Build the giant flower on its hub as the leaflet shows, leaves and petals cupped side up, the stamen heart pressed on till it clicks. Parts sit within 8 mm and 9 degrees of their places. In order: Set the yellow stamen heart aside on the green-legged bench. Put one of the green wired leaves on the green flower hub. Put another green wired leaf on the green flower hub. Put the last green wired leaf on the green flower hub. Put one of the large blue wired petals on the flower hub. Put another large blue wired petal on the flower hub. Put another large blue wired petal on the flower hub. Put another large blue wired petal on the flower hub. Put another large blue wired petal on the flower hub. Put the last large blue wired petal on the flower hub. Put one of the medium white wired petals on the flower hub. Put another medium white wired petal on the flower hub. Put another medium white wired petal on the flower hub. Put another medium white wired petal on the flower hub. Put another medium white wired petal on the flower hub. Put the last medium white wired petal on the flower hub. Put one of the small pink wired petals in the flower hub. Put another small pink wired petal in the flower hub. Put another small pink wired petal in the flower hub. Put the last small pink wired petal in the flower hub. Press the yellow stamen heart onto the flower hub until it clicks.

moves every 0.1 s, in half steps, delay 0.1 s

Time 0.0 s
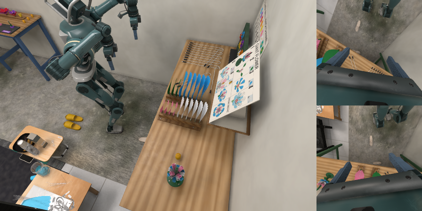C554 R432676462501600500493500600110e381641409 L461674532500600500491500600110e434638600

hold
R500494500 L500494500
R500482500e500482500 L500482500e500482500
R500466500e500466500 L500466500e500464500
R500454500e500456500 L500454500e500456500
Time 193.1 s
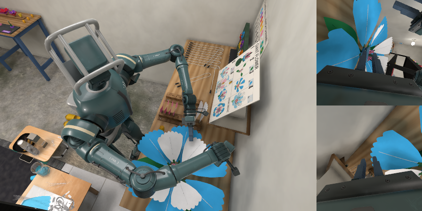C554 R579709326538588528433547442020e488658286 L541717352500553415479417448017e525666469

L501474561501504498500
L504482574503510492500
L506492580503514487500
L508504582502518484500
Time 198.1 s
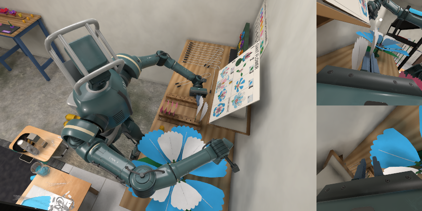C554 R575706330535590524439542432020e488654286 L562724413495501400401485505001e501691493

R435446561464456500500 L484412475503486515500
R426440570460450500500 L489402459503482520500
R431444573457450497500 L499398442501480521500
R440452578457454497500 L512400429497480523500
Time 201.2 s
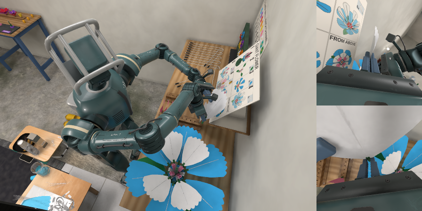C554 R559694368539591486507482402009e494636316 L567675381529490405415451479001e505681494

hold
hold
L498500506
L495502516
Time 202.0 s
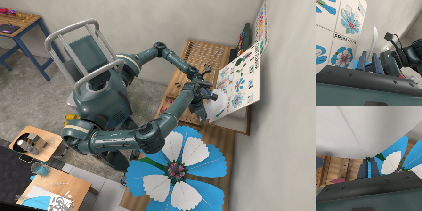C554 R559694368539591486508482402009e494636316 L564676389529490405415451479017e499679499

R487510485492478504500 L495544552506510495500
R477516477488464506500 L499568560509514492500
R469522468484452508500e487494457 L502582567510518490500
R462526461479440511500 L502592570507518488500
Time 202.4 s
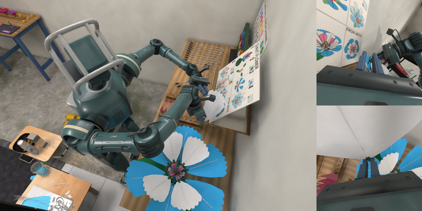C554 R555697365539591488529475408009e492636309 L564687401520494402411456484017e495679502

R455528457477434513500 L504596571503516487500
R453532456477432513500 L506598570500512487500
R451532455479432511500 L510596566498510486500
R452532458479432511500 L515594559498510483500e526544467
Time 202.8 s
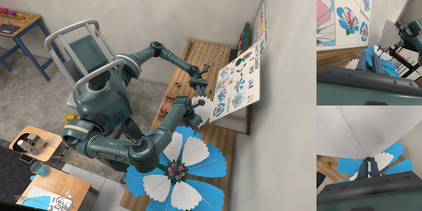C554 R545704355536593491571466439009e488637296 L565709417509494401406466493017e496686500

R450532459480434513500 L519590545499510484500
R449534461480436513500 L520582526500510487500
R448532460483436512500 L518574509500510487500
R448530460483438512500 L520564497500508490500
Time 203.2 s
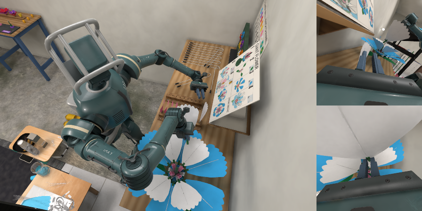C554 R534711346532594493594467487009e482639285 L569728426501492400403477501017e504697488

R446530461483438512500e470504460 L516552489500508493500
R446530461486438512500e470504464 L512540484502506494500
R446528461486440512500 L509528482501504496500
R448528463486442512500 L506516479
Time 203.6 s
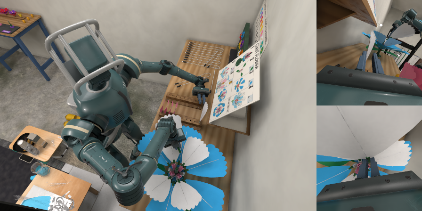C554 R522718338526596496591477535009e475640276 L572738423495492400402483507017e511704474

R451528465487442513500 L502508484500502500500
R453528466489442514500
R458530465490444513500
R461532465490446513500 L500500500
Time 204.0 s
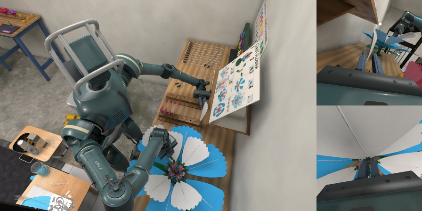C554 R511724330518598497568490573009e469644269 L572740420493492401402483508017e512705471

R469530468491452511500e481506483
R479528471494458511500
R490524480497468508500
R499520484498482503500
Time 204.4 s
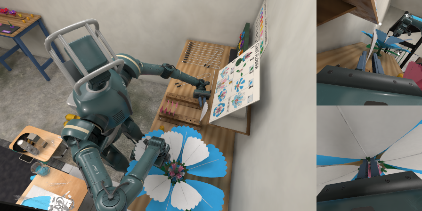C554 R505731323511599497539499592009e465646266 L572740420493492401402483508017e512705472

R503514490499492502500
hold
hold
hold
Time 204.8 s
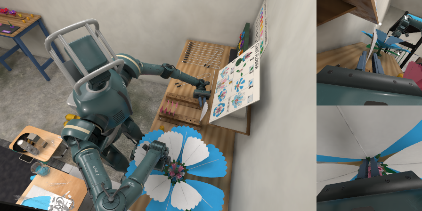C554 R506733321510599497534500594009e465647265 L572740420493492401402483508017e512705472

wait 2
R503498500 L501500498
R507498500497498500500 L501498496501500498500
R509500502 L499498492
R508504499 L500498490
R507506498 L500498490
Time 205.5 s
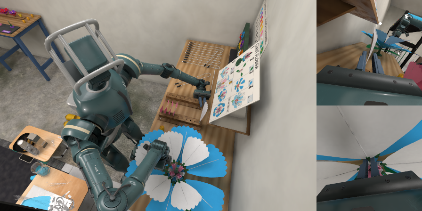C554 R507733322510599495533501594009e467647266 L572740419493493400402484508017e511704472

R507508498 L499498489
R507508498 L499500489
R507506498 L500500490
R507506498 L499500489
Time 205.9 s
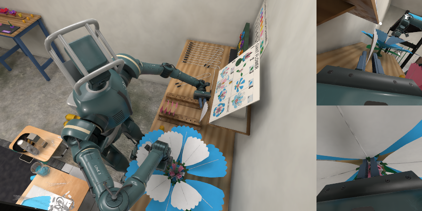C554 R509735321510599495533501594009e467648266 L572739417493493400402484508017e511704473

R507508498 L500500487
R507508498 L500500490
R507506498 L500498490
R507506498 L500498490
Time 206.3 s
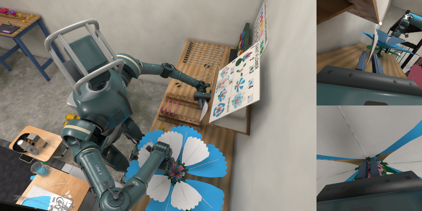C554 R510736320510599495533501594009e468649267 L572739414493493401402484508017e511704473

R507506498 L500500490
R507508498 L499500489
R507508498 L499500489
R507506498 L500500493
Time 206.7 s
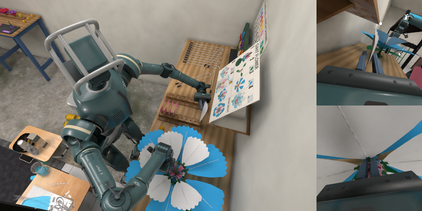C554 R512738320510599495533501594009e469650267 L571739412493493401402484508017e511705473

R508506499
R508506499
R507506498
R507506498 L500500500
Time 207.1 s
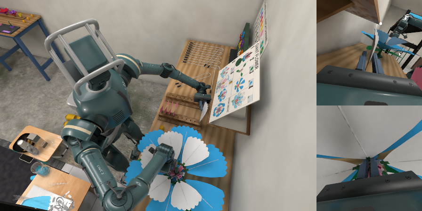C554 R513739319510599495533501594009e470651267 L572739411493493400402483508017e511705473

hold
R500500500500500500500
hold
hold
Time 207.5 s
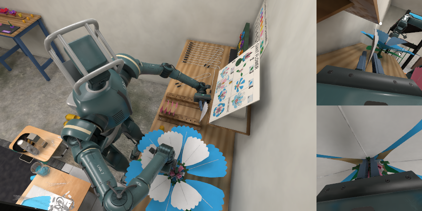C554 R513739319510599495533501594009e469651267 L572739411493493400402483508017e511705473

hold
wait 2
R502502501500500500510 L500500500500500500483
R502502501498500499507
hold
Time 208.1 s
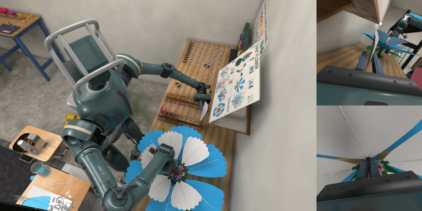C554 R513739319510599495533501594014e470651267 L571739411493493400402484508017e511705473

R500500500
hold
hold
hold
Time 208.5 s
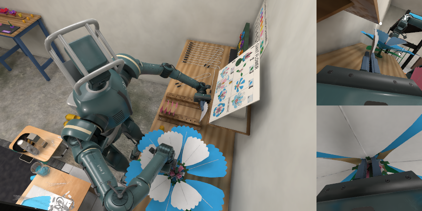C554 R513739319510599495533502594016e470651268 L571739411493493401402484508002e511705473

R501494498 L503498500
R501484498 L503494500
R503474502501504498500 L503486500498498499500
R506466505501506498500 L502476501500498497500
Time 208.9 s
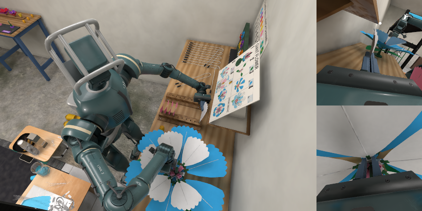C554 R513737319510599495534502594016e469649267 L571739411492493401402484509001e510704474

R512464514502516497500 L500468503498498496500
R519464525502528494500 L498474503
R520472533504538495500 L499478502498498499500
R522474537506546495504 L497476500
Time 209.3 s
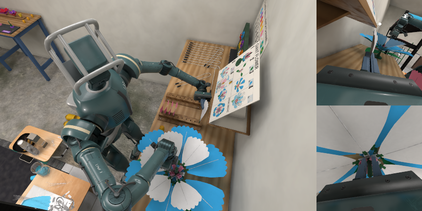C554 R516730323511599494548499588016e471646270 L571733411493492401401486508001e509701479

R522474540508552493500e525484530 L490480503
R523474545508554493500 L485486503499498502500
R525472547508556493500 L476490505500496507500
R526472545509558495500 L468494503501494511500
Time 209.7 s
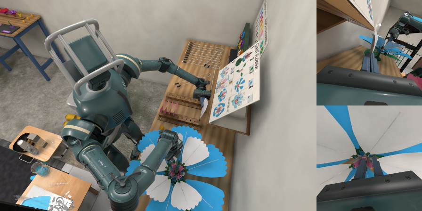C554 R521724332514599495578492562020e477643277 L568729412495492400401485507001e505699485

R526472545509558495500 L464492500503494512500
R523470545511558496500 L470490500503494512500
R525468547512558494500e519480535 L477480497503494512500
R526468548512560494500e520478540 L480468493506494512500
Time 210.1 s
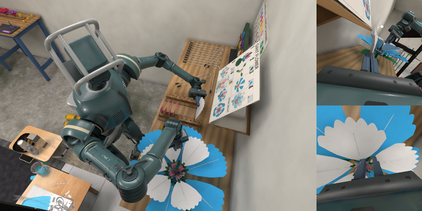C554 R527717342516599497597485521020e482640284 L561727412500494400403475501001e499695494

R526470548512560494500 L488450486509492515500
R525470547512560494500 L493434480511492519500
R525468547514562495500 L495426474511490519500
R525468547514562495500 L497424468509486517500
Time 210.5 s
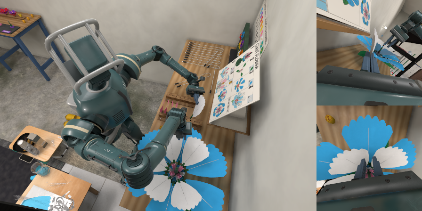C554 R532710353519598498595481474020e486636293 L559714408507501400407464493001e495685501

R523468548512560497500 L497428465505484516500
R523468548512562497500 L496434462502484517500
R522470550514562495500e508476549 L498438460499482514500
R521468549513562493500 L499440459496480512500
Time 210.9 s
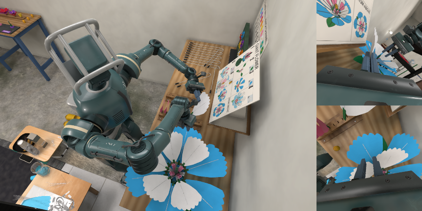C554 R538703364520598499572484432020e489632304 L558699400518507402414452481001e493678503

R519468547512562494500 L499446462493480510500
R520470546514562495500 L500452467491482508500
R520478543514556495500 L502460474490486507500
R518484536511548496500 L500470480491490505500
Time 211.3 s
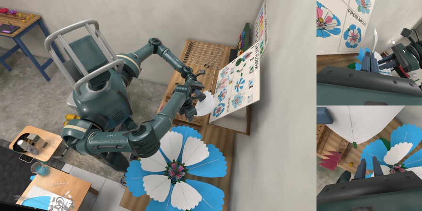C554 R542696374524597499533491406020e490629314 L558687392532504405421445472001e494677503

R513494525507534498500 L498480486495492504500
R509506515504520498500 L499486492496494502500
R505508506502510497500 L501492496
hold
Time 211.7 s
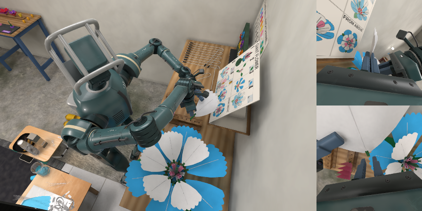C554 R545696379525597498510495401020e491629319 L558683390537501407425442470001e494678503

R500500500500500500500
hold
hold
R506510499503496502500
R510520497505494504500
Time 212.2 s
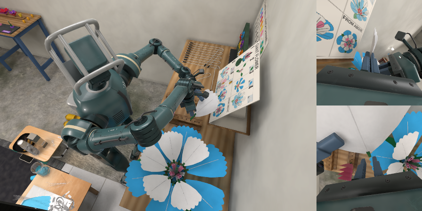C554 R545696380526597498510495401020e491630319 L558683390537501407425442470001e494678503

R512524497
R508526499
R504522501 L500500500
R503516500
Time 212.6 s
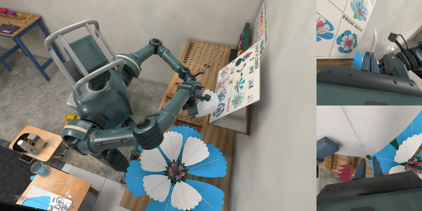C554 R547701379524597500512497401020e493633318 L558683390537501407425442470001e494678503

hold
hold
R502500501500500500480
hold
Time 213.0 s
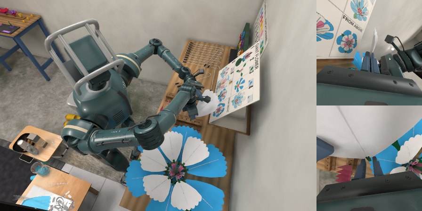C554 R547703379524597500512497401020e493634319 L558683390537501407425442470001e495678503

R500500500
hold
hold
hold
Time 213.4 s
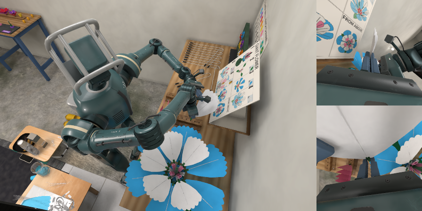C554 R548703379524597500512497401009e493634319 L558683390537501407425442470001e495678503

L500500500500500500516
hold
hold
hold
hold
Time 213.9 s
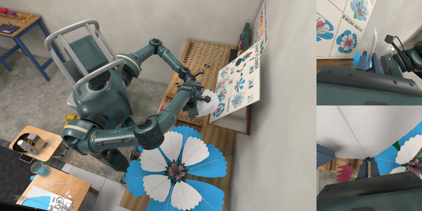C554 R548703379524597500512497401009e493634319 L558683390537501407425442470017e495678503

hold
L499500504
L495500514
L489500524
L486500535
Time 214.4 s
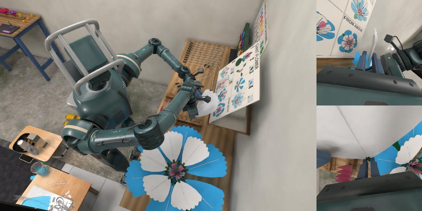C554 R548703379524597500512497401009e493634319 L557683393537501407425442470017e492677504

R498500496 L483504542503502500500
R498500486500502503500 L476512545510504497500
R499498469501506506500 L465528552521510496500
R497496448501510508500 L452552562532516494500
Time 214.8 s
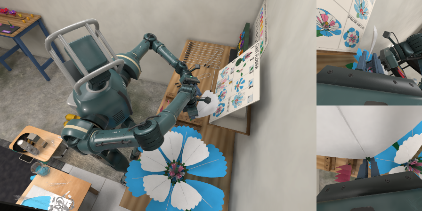C554 R547703376522598500510498401009e493634316 L551686403533508406422446468017e483668510

R495498428500512513500 L443570567535520491500
R492500408501516516500 L439582569529522489500
R494510397501518516500 L442584569520522487500
R493524394501520516500 L444584566513522487500
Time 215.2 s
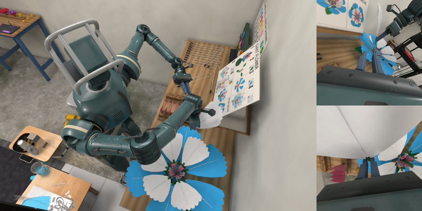C554 R546703356512599499499500400009e490635303 L539703418520525405414459471017e474657512

R492538395501520516500 L444584563508522486500
R491546397501520516500e483524444 L442586566507522485500
R490552401502520514500e483526449 L439586566505524484500
R490558404503520512500e482530451 L434590566502526484500
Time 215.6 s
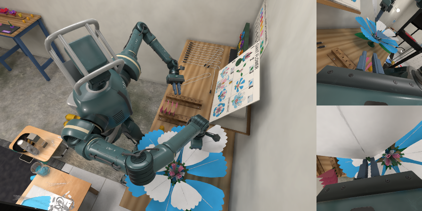C554 R544713333500600500483500401009e486640290 L526721433507528404406471484017e472655512

R489562409501518511500 L431590553501528486500
R490560414501518508500 L434586537498530486500
R489554429502516507500 L443574519497528488500
R486548446502512507500 L454560500496522492500
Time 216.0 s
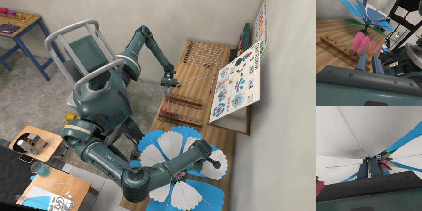C554 R541726315493600503470500405009e482648280 L512740442490527404402482505017e476663512

R487536467502508504500 L470542487498514496500
R488524486 L483524482500506497500
R491514495 L492512484
hold
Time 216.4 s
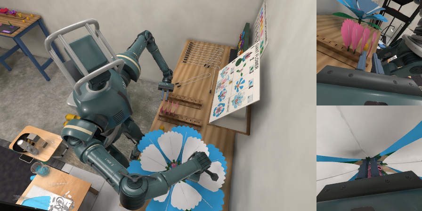C554 R538732310491600504467501406009e480651278 L507746438485526405402484511017e479668511

hold
hold
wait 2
R499500502 L500500497500502500500
R497502500499502502500 L499500494502502501500
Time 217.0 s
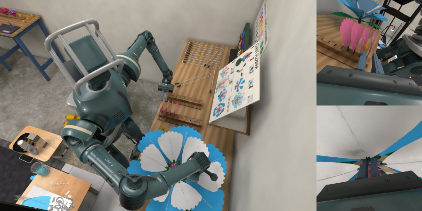C554 R538732310491600504467501406009e480651278 L507746438484526405402484512017e479669511

R494504501 L499500492
R493506502 L497500490
R493506502 L499502489
R493506502 L499504489
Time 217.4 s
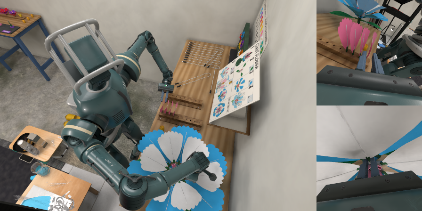C554 R537734311491599503466500406009e480651277 L506746436484527405402483512017e479669511

R493508502 L499504489
R493508502 L497502490
R493506502 L497502490
R493506502 L499504489
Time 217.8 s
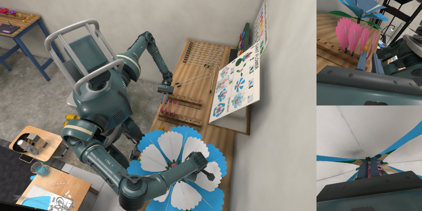C554 R535735311491600503466500406009e480652277 L506747434484527405402483512017e479670511

R492506504 L499504489
R492508504 L499502489
R493508502 L497502490
R493506502 L497504490
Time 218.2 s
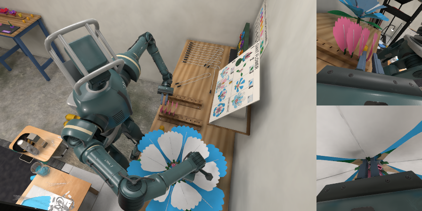C554 R534737312491600503466500406009e480652276 L505747431484527405402483512017e480671510

R493506502 L499504489
R492508504 L499504489
R492508504 L500502493
R492506504 L500500497
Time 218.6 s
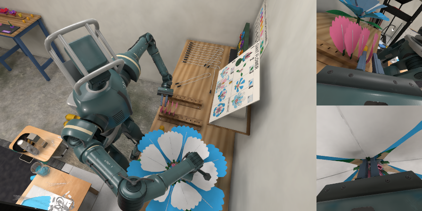C554 R532738312491600503466500406009e479653276 L505748429484527405402483512017e480672510

R493504502
hold
R499500502502500501500
hold
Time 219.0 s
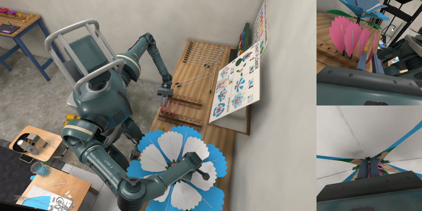C554 R531739312491600503466500406009e479653275 L505748429484527405402483512017e480672510

hold
R499500502500500500510 L500500500501500498483
R499500502500500500507
L500500500500500500500
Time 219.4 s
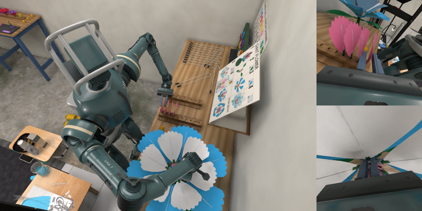C554 R531739312491600503466500406015e479653275 L505748429484527405402484512008e480672510

hold
hold
hold
R500496500 L500496500
R499490502 L500486500500498500500
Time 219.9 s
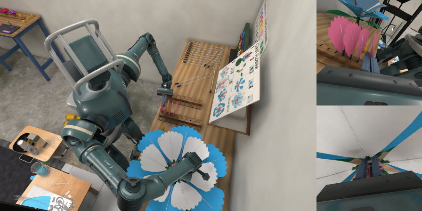C554 R531739312491600503466500406015e479653275 L505748429484527405402484512002e480672510

R499480502 L499474502498498499500
R499472502 L498466503498500496500
R497466508498498499500 L494464501
R498462519497496498500 L494462498498500499500
